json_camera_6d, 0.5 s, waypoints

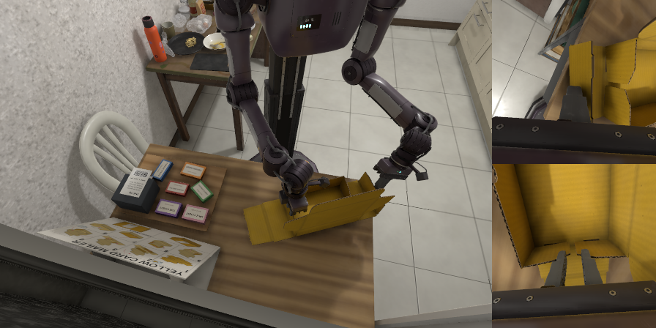R 154 151 890, 5 59 80, 23 78 -59, 21. L 463 91 937, -30 76 58, -93 -10 -35, 0. Base. Camera 906, -5 -55 -83
{"right": {"position": [0.154, 0.151, 0.890], "rotation": [0.973, -0.212, 0.095, 0.227, 0.778, -0.587], "gripper": 0.021}, "left": {"position": [0.463, 0.091, 0.937], "rotation": [0.211, 0.642, -0.737, -0.930, -0.100, -0.353], "gripper": 0.000}, "base": [0.000, 0.000, 0.000]}

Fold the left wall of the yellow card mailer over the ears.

{"right": {"position": [0.152, 0.158, 0.901], "rotation": [0.973, -0.213, 0.094, 0.228, 0.786, -0.575], "gripper": 0.023}, "left": {"position": [0.434, 0.086, 0.914], "rotation": [0.194, 0.581, -0.790, -0.940, -0.121, -0.319], "gripper": 0.050}, "base": [0.000, 0.000, 0.000]}
